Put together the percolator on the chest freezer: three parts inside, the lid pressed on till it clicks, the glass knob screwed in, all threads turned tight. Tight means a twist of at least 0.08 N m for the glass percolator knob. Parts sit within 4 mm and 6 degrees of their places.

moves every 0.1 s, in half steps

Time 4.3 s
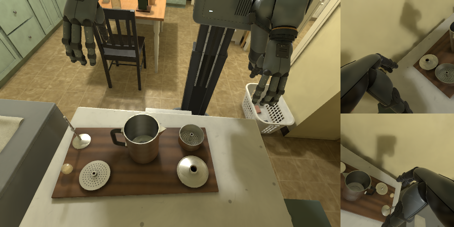C552 R456563355500600500487500401096t517487622i529606623m506607625r482607621e440544465 L574585350500600502514498599096t517513622i529394623m506393625r482393621e613605416

hold
hold
hold
hold
R499504496 L499504496
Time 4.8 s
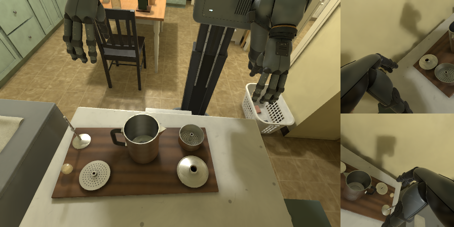C552 R456562357500600499487499401096t517487622i529606623m506607625r482607621e440544466 L574584351500600501514499599096t517513622i529394623m506393625r482393621e613605416

R501510503e500510500 L501510503e500510500
R501522504e500526500 L501522504e500526500
R501536503e500538500 L501536503e500538500
R501548498e501544503 L501548498e503544505
R499552497e501546503 L499552497e504546508
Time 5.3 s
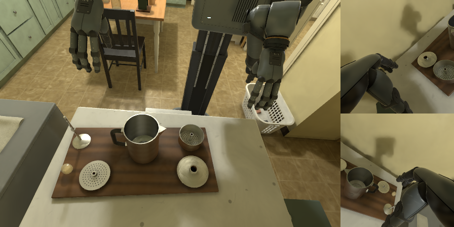C552 R456571357500600499487499401096t517487622i529606623m506607625r482607621e440551466 L574593351500600501514499599096t517513622i529394623m506393625r482393621e614612417

R500550500e501544503 L500548500e504544506
R501544503e500542500 L501542503e501542503
R501540503e500542500 L501540503e500542500
R500538500e500542500 L500540500e499542497
R501540498e500542500 L501542498e499542497
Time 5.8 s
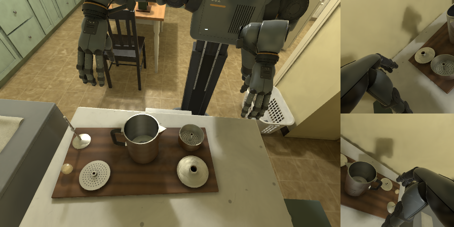C552 R456583357500600499487499401096t517487622i529606623m506607625r482607621e440563466 L574605352500600501514499599096t517513622i529394623m506393625r482393621e614624417

R501542498e500542500 L501542498e498542499
R500542500e500542500 L500540500e500542500
R499538502e500540500 L499538502e501540498
R499534502e500540500 L499536502e497540495
R500526500e499534497 L500526500e493536489
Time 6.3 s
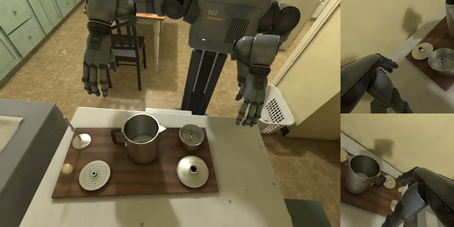C552 R456594357500600499487499401096t517487622i529606623m506607625r482607621e440574466 L574616352500600501514499599096t517513622i529394623m506393625r482393621e614635417

Re499518497
hold
hold
hold
R502502501
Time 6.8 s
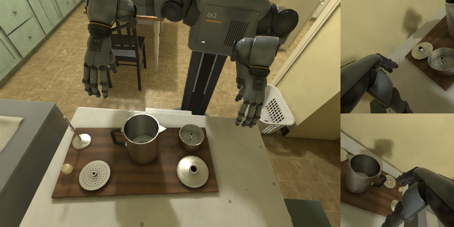C552 R456594357500600499487499401096t517487622i529606623m506607625r482607621e440577465 L574616352500600501514499599096t517513622i529394623m506393625r482393621e613637416

hold
Lr500501500
Lr502518501
Lr504547491
Lr505563462
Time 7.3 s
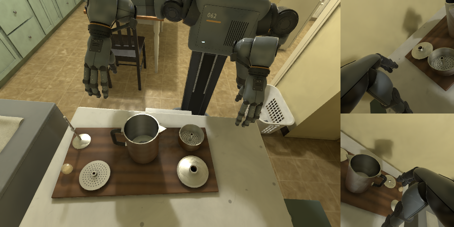C552 R456594357500600499487499401096t517487622i529606623m506607625r482607621e440577465 L574616351500600501514499599096t517513622i529394623m506393625r485426619e613637416

Lr503547446
hold
hold
hold
Lr500500498
Rr500499500
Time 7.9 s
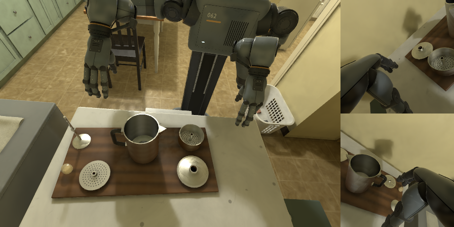C552 R456594357500600499487499401096t517487622i529606623m506607625r482607621e440577465 L574616351500600501514499599096t517513622i529394623m506393625r487460567e613637416

Rr502482501
Rr504452490
Rr505437462
Rr503454450
hold
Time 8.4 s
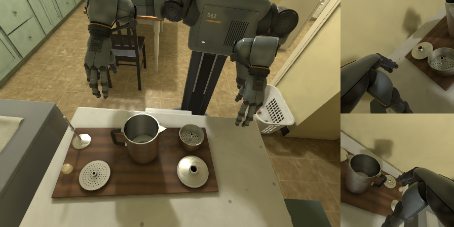C552 R456594357500600499487499401096t517487622i529606623m506607625r487541581e440577466 L574616351500600501514499599096t517513622i529394623m506393625r487460567e613638416

Rr500497479
Rr500500492
R498498499t500502501i500498501m500498500r500500495 L498500499t500498501i500502501m500502500
R484492491t500507502i499493501m500492500 L480498496t500493502i499507501m500508500
R467486479t500511502i499489501m500488500 L459496491t500489502i499511501m500512500
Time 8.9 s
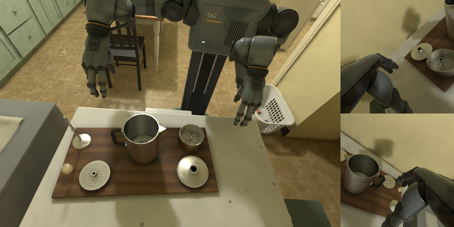C552 R454593356500600499487499401094t517491623i529601625m506602625r487541567e440576465 L571616351500600501514499599094t517509623i529399625m506398625r487460567e612637415

R445492463t500510501i499488500m500488500 L436508484t500490501i499512500m500512500e485490474
R429504454t500512500i499489500m500488500 L416524479t500488500i499511500m500512500e499490464
R422514450t500510500i499488500m500488500 L411536478t500490500i499512500m500512500e503488463
R420520449t500510500i499488500m500488500 L412542478t500490500i499512500m500512500e491490476
R421524452t500512500i499488500m500488500 L414546481t500488500i499512500m500512500e488490477
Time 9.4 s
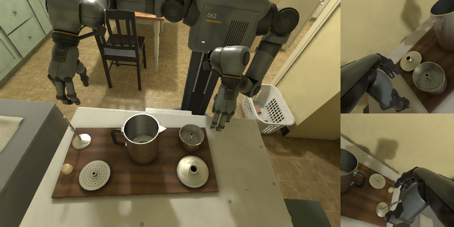C552 R435596343500600500487500401059t517507624i527582625m506583625r487541567e438567457 L549624346501600501514499599059t517493624i527418625m506417625r487460567e609634407

R422528454t500511500i499488500m500488500 L418548482t500489500i499512500m500512500e502484463
R431534459499502502500t500510500i499488500m500488500e498502460 L430552484t500490500i499512500m500512500e517482455
R446540466t500509500i499488500m500488500e497528463 L444552486t500491500i500505500m500511500e522482457
R467542477t500509500i499495500m500495500e500530475 L463548490499500504500t500491500i499505500m500505500e524486466
R483538488t500510500i500496500m500495500 L481538494t500499500e526490477
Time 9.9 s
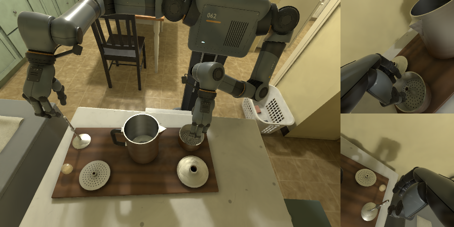C552 R420606334500600501486501401028t517522624i525567625m506568625r487541567e438567447 L534638342501600500513499599031t517478624i526430625m506432625r487460567e612629396

R494522498t500507499i500495499m500496499r500500499 L494522500t501488497i499510498m500507498r500500498e518496489
R500506500t500501500i500498500m500498500r500499500 L499508502t500497500i500502500m500502500r500500501
Rt500502500i500499500m500499500 Lt500491498i500503499m500504499r500500499
Rt501512497i500495499m500495498r500500498 Lt499503501i500497501m500497501r500500501
R503502499t500502500i500501500m500499500r500501500 Lt499501500
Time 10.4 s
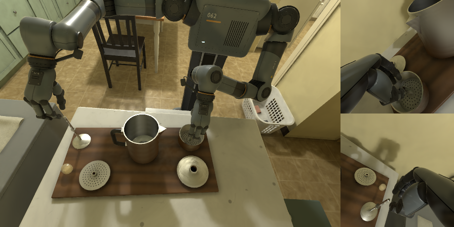C552 R420607334500600500486500401014t517532623i525562624m506563624r487540566e438569447 L534640342500600500514500599021t517472623i525435624m506434624r487460566e614629395

R504512499m500501500
R509526499r500500501
R507536498
R503538499
R500536500
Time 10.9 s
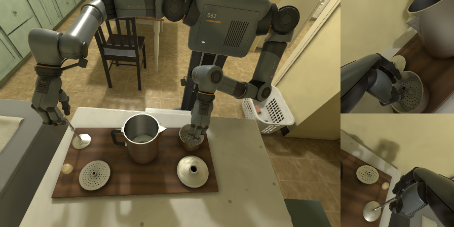C552 R421615334500600500486500401020t517529624i525565625m506565624r487540566e438572447 L534640342500600500514500599024t517473623i525433625m506433625r487460567e614629395

R501530503
R501516503
hold
R500500500
Rt500506500i500495500m500496500
hold
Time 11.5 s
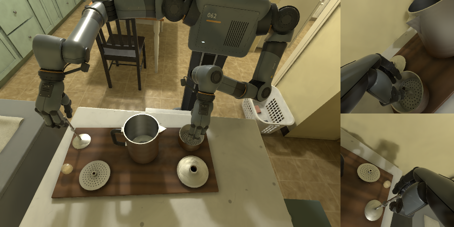C552 R421618334500600500486500401016t517531624i525563625m506564624r487540566e438573447 L534640342500600500514500599024t517473623i525433625m506433625r487460567e614629395

Rm500496500
Rt500505500i500495500m500496500
Rt500505500i500495500m500496500
Ri500495500m500496500
Rt500505500i499494500m500495500
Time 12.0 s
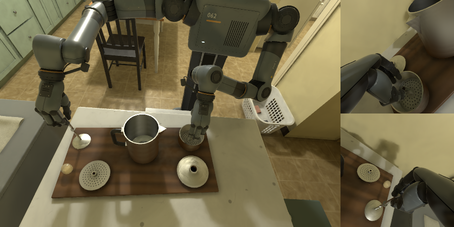C552 R421618334500600500486500401004t517537624i524557625m506558624r487540566e438573447 L534640342500600500514500599024t517473623i525433625m506433625r487460567e614629395

Rt500500499i500499499m500495500
Ri500500499m500495500
Rt500504499i500496499m500501500
Rt501508498i499494499m500500499r500500499
Rt501510498i499493499m500499499r500500497
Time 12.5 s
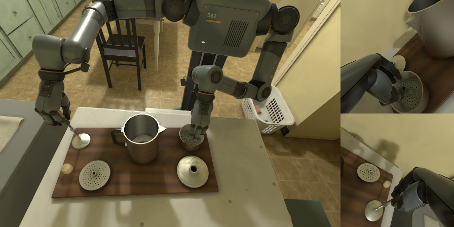C552 R421618334500600500486500401000t516539623i524555625m506555624r487540566e438573447 L534640342500600500514500599024t517473623i525433625m506433625r487460567e614629395

hold
Rm500498499r500500497
Rr500500497
hold
Rt501505498m500499499r500500497
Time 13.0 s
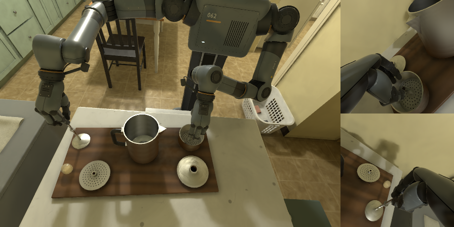C552 R421618334500600500486500401000t516540623i524554625m506554624r487540561e438573447 L534640342500600500514500599024t517473623i525433625m506433625r487460567e614629395

R500488500t501504499i500496499r500501498
R501464498
R505436497503500499500m500499500
R511414497
R520404496
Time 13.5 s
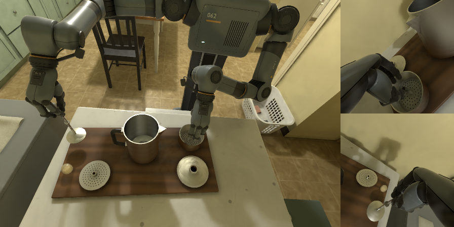C552 R423604333500600501486501401000t516540624i524554625m506555624r487541560e438569446 L534640342500600500514500599024t517473623i525433625m506433625r487460567e614629395

R531402495502500501500
R544408493504500499500
R556414491
R566424490503500499500
R577434489
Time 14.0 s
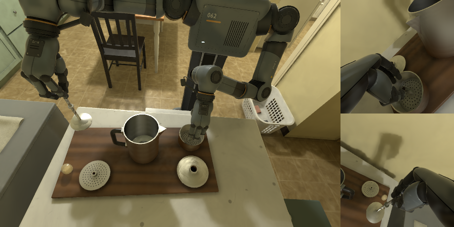C552 R435582332500600503486503401000t516540624i524554625m506555624r487541560e438563440 L534640342500600500514500599024t517473623i525433625m506433625r487460567e614629395

R586444488503500499500t502506498i500495498m500498499
R591454485504500499500t502507498
R593464484m500497499r500501499
R598472483503500499500
R597478485
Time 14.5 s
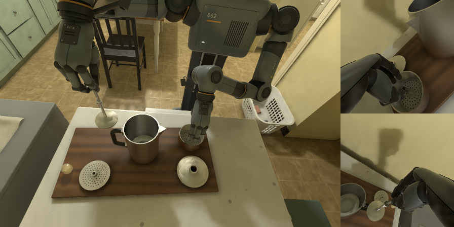C552 R460571328501600506486506401000t516540623i524553625m506554624r487542559e440563428 L534640342500600500514500599024t517473623i525433625m506433625r487460567e614629395

R592486488503500499500r500500499
R583494489
R571500489503500499500
R557508491e511502472
R542518493
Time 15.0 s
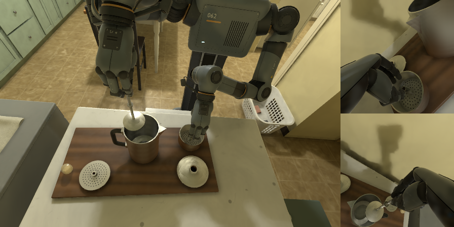C552 R482570325501600508486508401000t516540624i524553625m506554624r487542558e444565416 L534640342500600500514500599024t517473623i525433625m506433625r487460567e614629395

R526520498t501505499i500496499m500499500
Rr500500501
R502502501m500499499
Rr500499502
hold
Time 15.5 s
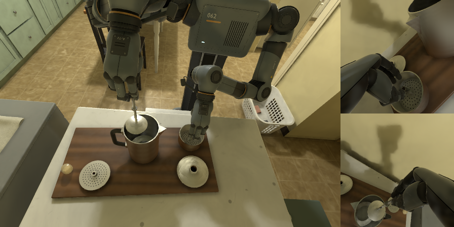C552 R484572325501600508486508401000t516540624i524554625m506555624r487542559e445565415 L534640342500600500514500599024t517473623i525433625m506433625r487460567e614629395

R504510501502500501500
R508530507
R510552509
R504570506
R501580503
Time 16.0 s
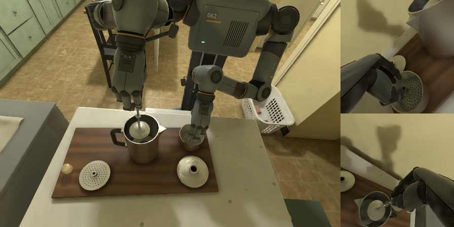C552 R485585326501600509486509401000t516540624i524554625m506555624r487541560e444569418 L534640342500600500514500599024t517473623i525433625m506433625r487460567e614629395

R499584502
R499584502
R502584501
R502578501
R501570503
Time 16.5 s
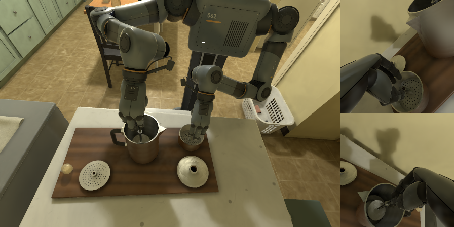C552 R485607326501600509486509401000t516540624i524554625m506555624r487541560e442577423 L534640342500600500514500599024t517473623i525433625m506433625r487460567e614629395

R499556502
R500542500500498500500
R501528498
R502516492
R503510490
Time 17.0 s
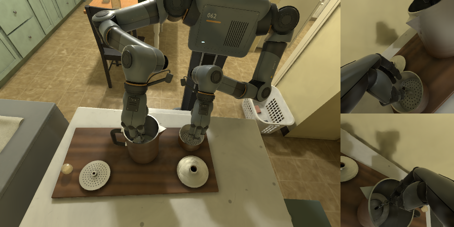C552 R485616325501600509487509401000t517542623i524551624m506555624r487541560e443581424 L534640342500600500514500599024t517473623i525433625m506433625r487460567e614629395

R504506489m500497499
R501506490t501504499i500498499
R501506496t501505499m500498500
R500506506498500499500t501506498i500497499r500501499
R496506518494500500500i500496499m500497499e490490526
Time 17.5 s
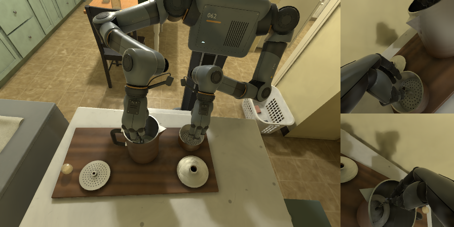C552 R486617324501600507487508401000t516543623i524552625m506554624r487542560e443582423 L534640342500600500514500599024t517473623i525433625m506433625r487460567e614629395

R495504523489500501500t502506498r500501498
R496504524489500501500
R498502518491500501500t502505498i500497498m500499499r500500499
R499502508t501498499i500504500m500503500r500499503
Rt501490500i501507500m500509501r500499505
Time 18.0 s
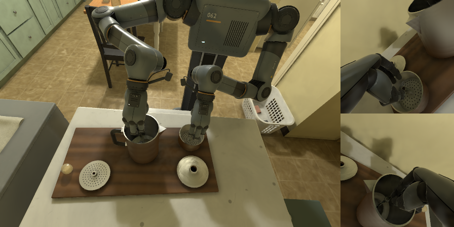C552 R485618328500600500486500401000t516542623i524552625m506554624r487542558e441580431 L534640342500600500514500599024t517473623i525433625m506433625r487460567e614629395

R500504500t501487501i501514502m500510501r500499505
R500506500i501513501m500509501r500499506
R500506500i501508499m500505500
Rt500498500
hold
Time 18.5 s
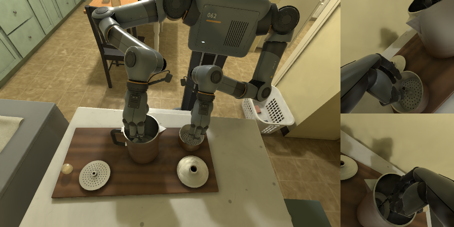C552 R485619328500600500486500401019t517530624i525566624m506565625r487540566e441581431 L534640342500600500514500599024t517473623i525433625m506433625r487460567e614629395

R500500500i500499500m500499500
hold
hold
Ri500499500
hold
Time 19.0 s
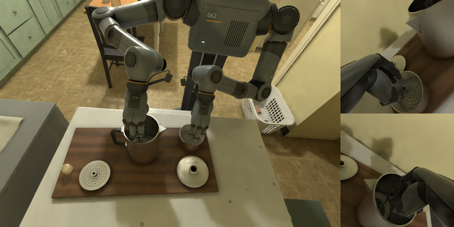C552 R485619328500600500486500401018t517530624i525565624m506564625r487540566e441581431 L534640342500600500514500599024t517473623i525433625m506433625r487460567e614629395

R500484500500496500500 L502508501e508498494
R500458500500490500500t500499500 L503522499e521494486
R497440497500486500500t500495500i500505500m500505500 L503532499e529490482
R492436493500482500500 L501536498e530488480
R473450481500478500500 L500534500e521492488
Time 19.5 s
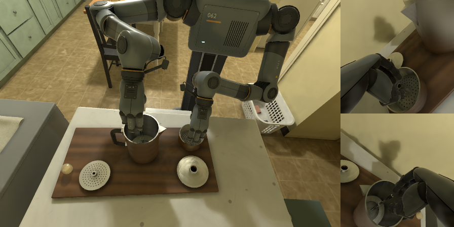C552 R483607327500600500499500400026t517526624i525568624m506568625r487540566e440575431 L534647342500600500514500599024t516473623i525433625m506433625r487460567e619627391

R448474466500478500500 L500530500i500501500m500501500e513498498
R429498454500478500500 L500520500t500496501i499505500m500505500
R420516447500478500500
R418532446498478499500 L500502500t500496500i499506500m500505500
R420542447498478499500 Lt500494500i499506500m500505500
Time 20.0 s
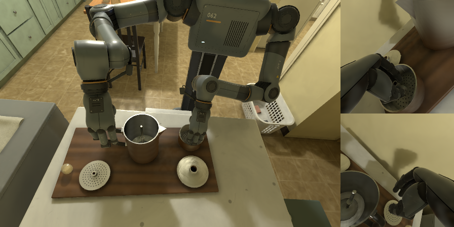C552 R464609314500600500520500402028t517525624i526569624m506569625r487540566e441576426 L534651342500600500514500599015t517469624i525439625m506438625r487460567e621627391

R424550450500478500500 Lt500494500i499506500m500505500
R429558454499478502500 Li499506500m500505500
R435570460499478502500 Lt500500499i500502500m500505500
R442578465499478502500 Li500501499m500505500
R456580473497478501500 Lt501500499m500506500
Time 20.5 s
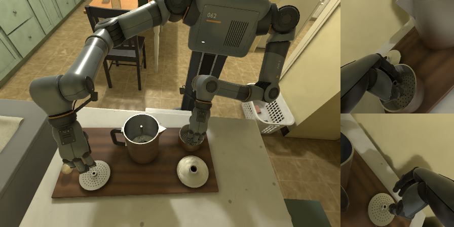C552 R446627303501600501540500408028t517525624i526569624m506569625r487540566e448583413 L534651342500600500514500599008t516468624i524443625m506445625r487460567e621627391

R470578482497478501500 Lt501493499i500505499m500501499
R482566490499482502500 Lt501488498i499507499r500500498
R493552496499484502500 Lm500500498r500500497
R498532499499488502500
R500512500 Li499507497m500503498r500500497
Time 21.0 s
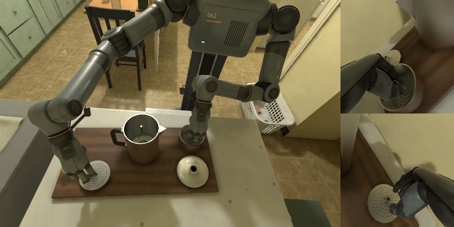C552 R443641300500600500553500415028t517525624i526569624m506569625r487540566e455588404 L534651342500600500514500599005t516465624i524443626m506444624r487460564e621627391

Lr500500497
hold
Lr500500497
Lm500503499
L500494500t502491497r500500497
L500472500500502500500
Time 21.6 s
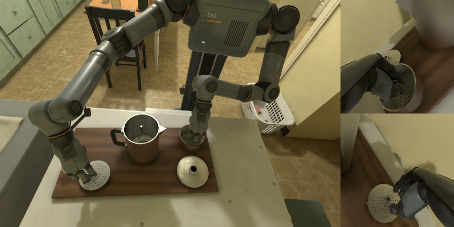C552 R443641300500600500553500415028t517525624i526569624m506569625r487540566e456588404 L534650342500600501514499599005t516465624i524443625m506445624r487460559e621627391

L498444499500504500500t502490497m500504498r500499498
L494420498500506500500i499508497e484478470
L491406495500506500500e485460449
L486400491500506500500t501489497r500499499e481450441
L479400487500506500500e475438440
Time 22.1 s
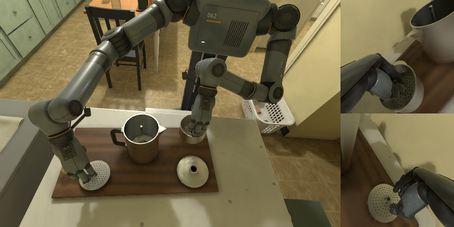C552 R443641300500600500553500415028t517525624i526569624m506569625r487540566e455588404 L532629340500600500518500598004t516465624i524444625m506445624r487459557e617619381

L468402481500508500500r500499499e473424435
L460408474500508500500t502489497e468416437
L450418467500506500500e463412444
L441428460500506500500e461406452
L432440455500508500500e463398459
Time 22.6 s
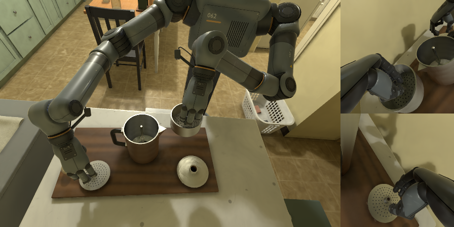C552 R443641300500600500553500415028t517525624i526569624m506569625r487540566e455588404 L521607332501600500524500597004t516465624i524444625m506445624r486458556e608596366

L427454451499508502500e457404471
L429472452499506502500e457416484
L436490456499506502500e457442497
L452508466499506502500e467472504
L469522478
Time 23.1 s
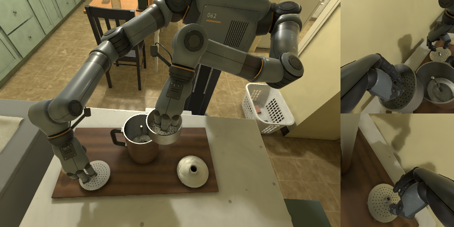C552 R443641300500600500553500415028t517525624i526569624m506569625r487540566e455588404 L503600320501600501530499595004t517465624i524443625m506445624r486458556e596577362

L489518490
L499508496
hold
hold
L489502507499502502500
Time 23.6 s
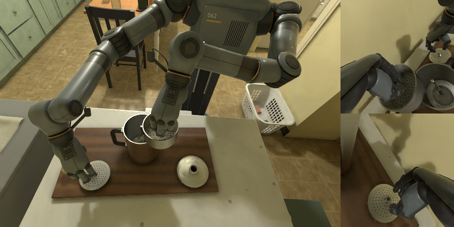C552 R443641300500600500553500415028t517525624i526569624m506569625r487540566e456588404 L502603319500600500530499595004t517465624i524443625m506445624r486458556e595577363

L475502513
L462502519500500500500
L454502525
L451504528
L456506526
